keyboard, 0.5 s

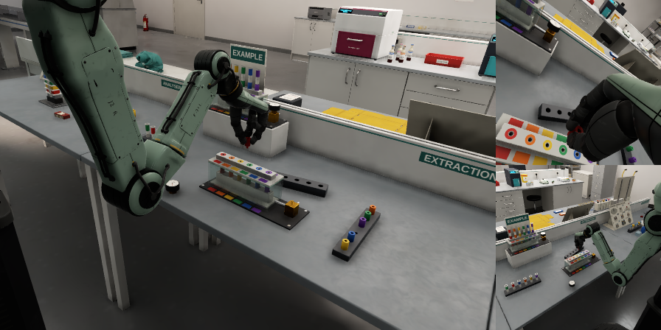R 18 394 949, 4 100 2, 78 -5 63, 3, tips 20 44 148, 31 63 150, 7 69 150, -13 52 67. Base. Camera 587, 2 45 89, 100 -5 0

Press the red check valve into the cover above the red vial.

> a65 f11 w43 q13 x3
